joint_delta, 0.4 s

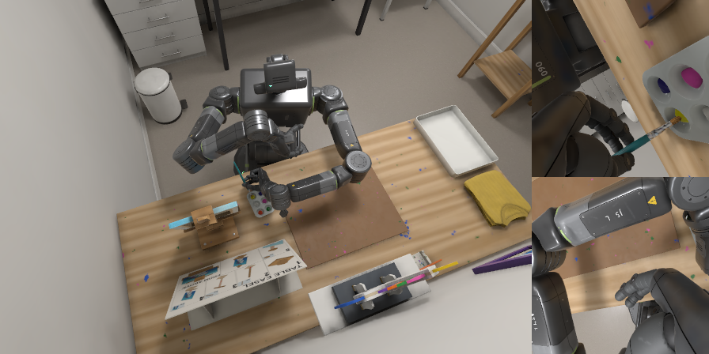R joints 118 17 -53 99 -60 94 -49, 350 77 288, -62 68 -39, 52 -2 -86, 72, tips 15 3 124, 24 90 126, 6 90 125, -10 41 66, -21 40 59. L joints 109 15 -90 85 -34 76 11, 420 -121 68, -16 -87 -46, 88 -34 34, 4, tips 15 -37 124, 24 -56 125, 6 -57 125, -10 -43 56, -22 -42 51. Torso joints 109. Base. Camera 905 -35 1145, -43 -1 -90, 0 100 -1

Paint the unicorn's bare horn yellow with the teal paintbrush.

R504500500496503504505501t500499500i500500500m500500500l500500500 L508502505499506507505496t500491497i498504498m500504498r500501500l500500500 B500500500
